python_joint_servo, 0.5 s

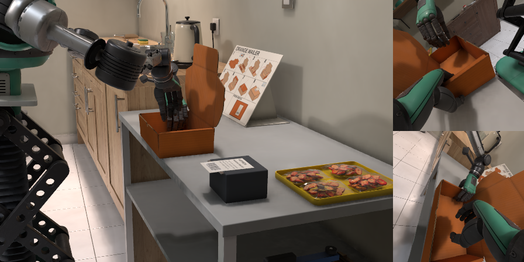R joints 64 38 -79 105 60 -52 1, 456 0 882, 7 -4 -100, 43 90 0, 38, tips 15 21 124, 21 73 125, 4 74 125, -12 74 122, -28 76 109. L joints 60 32 -70 49 114 -74 -92, 518 167 793, -9 -12 -99, 8 99 -12, 14, tips 16 -37 122, 22 -65 125, 4 -65 124, -13 -64 121, -27 -65 109. Torso joints 299. Base. Camera 35 -1487 1249, 32 91 -26, 94 -33 0
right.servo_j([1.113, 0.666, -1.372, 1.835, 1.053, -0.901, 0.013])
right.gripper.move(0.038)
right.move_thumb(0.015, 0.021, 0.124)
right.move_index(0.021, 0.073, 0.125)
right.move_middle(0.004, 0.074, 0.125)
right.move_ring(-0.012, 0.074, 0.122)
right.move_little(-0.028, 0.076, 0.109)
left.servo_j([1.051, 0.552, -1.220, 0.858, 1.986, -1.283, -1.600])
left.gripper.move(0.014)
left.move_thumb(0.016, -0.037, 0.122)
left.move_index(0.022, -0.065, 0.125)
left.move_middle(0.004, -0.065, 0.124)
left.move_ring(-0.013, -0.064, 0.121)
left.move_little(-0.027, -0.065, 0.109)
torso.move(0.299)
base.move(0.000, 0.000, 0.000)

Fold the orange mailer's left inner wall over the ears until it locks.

right.move_middle(0.004, 0.073, 0.126)
right.move_little(-0.028, 0.077, 0.110)
left.servo_j([1.051, 0.553, -1.220, 0.861, 1.985, -1.281, -1.598])
left.gripper.move(0.000)
left.move_thumb(0.018, -0.060, 0.112)
left.move_index(0.020, -0.049, 0.119)
left.move_middle(0.004, -0.058, 0.122)
left.move_ring(-0.012, -0.059, 0.119)
left.move_little(-0.027, -0.064, 0.109)
